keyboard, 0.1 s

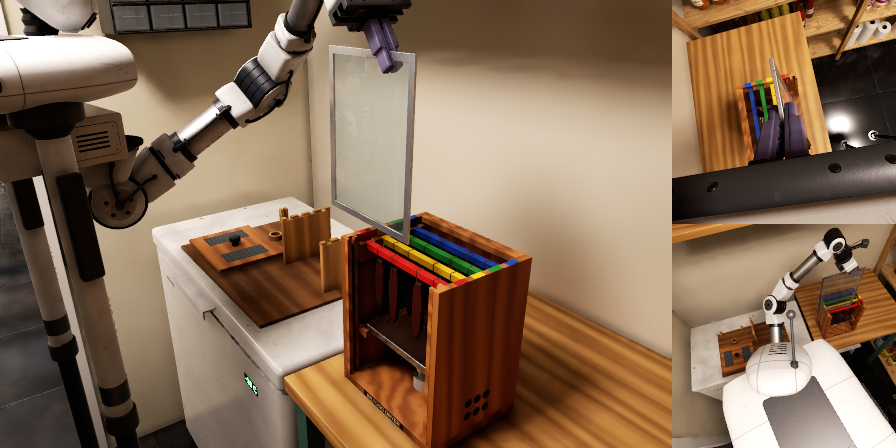R 73 78 776, 30 82 -49, -84 -1 -54, 4. Base. Camera 1504, -1 38 93, 100 3 0

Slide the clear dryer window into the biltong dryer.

> d7 f1 s18 x4
